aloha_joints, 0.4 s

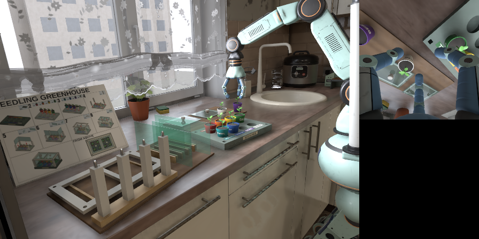R joints -13 18 93 -1 64 -89, 482 113 141, -1 0 -100, -22 97 0, 63, tips 0 -40 146, 34 20 146, -35 20 146. Torso joints 304. Base. Camera -251 1159 397, 72 -63 -28, -67 -74 -7
[-0.233, 0.320, 1.615, -0.021, 1.124, -1.556, 0.45, 0.000, -0.040, 0.146, 0.034, 0.020, 0.146, -0.035, 0.020, 0.146, 0.304, 0.000, 0.000, 0.000]

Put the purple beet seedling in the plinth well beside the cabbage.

[-0.049, 0.426, 1.445, -0.010, 1.179, -1.744, 0.45, 0.000, -0.039, 0.146, 0.034, 0.020, 0.146, -0.035, 0.020, 0.146, 0.304, 0.000, 0.000, 0.000]
